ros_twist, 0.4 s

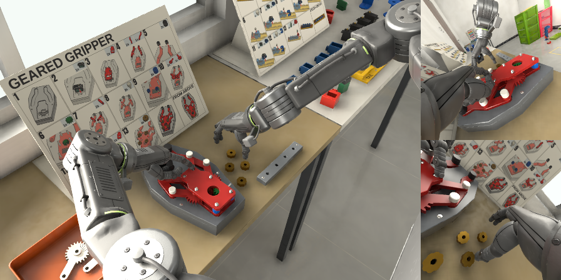R 519 -219 34, 0 0 -100, 100 -10 0, 70, tips 13 -2 104, 20 80 105, 5 81 105, -8 34 55, -18 33 50. L 557 -40 53, -32 -17 -93, 14 97 -22, 0, tips 27 -65 79, 24 -93 102, 4 -33 54, -8 -31 50, -19 -31 46. Base. Camera 199 316 701, 40 -56 -72, -80 -59 1

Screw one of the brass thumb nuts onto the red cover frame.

right_twist: {linear: {x: 0.000, y: 0.001, z: -0.045}, angular: {x: 0.00, y: 0.00, z: -0.01}}
right_gripper: {position: 0.037}
right_thumb: {thumb_x: 0.000, thumb_y: 0.040, thumb_z: 0.000}
right_index: {index_x: 0.000, index_y: -0.041, index_z: 0.000}
right_middle: {middle_x: 0.000, middle_y: -0.040, middle_z: 0.000}
right_ring: {ring_x: 0.000, ring_y: 0.000, ring_z: 0.000}
right_little: {little_x: 0.000, little_y: 0.000, little_z: 0.000}
left_twist: {linear: {x: 0.000, y: 0.000, z: 0.000}, angular: {x: 0.00, y: 0.00, z: 0.00}}
left_gripper: {position: 0.000}
left_thumb: {thumb_x: 0.000, thumb_y: 0.000, thumb_z: 0.000}
left_index: {index_x: 0.002, index_y: 0.001, index_z: 0.000}
left_middle: {middle_x: 0.000, middle_y: 0.000, middle_z: 0.000}
left_ring: {ring_x: 0.000, ring_y: 0.000, ring_z: 0.000}
left_little: {little_x: 0.000, little_y: 0.000, little_z: 0.000}
cmd_vel: {linear: {x: 0.000, y: 0.000}, angular: {z: 0.000}}
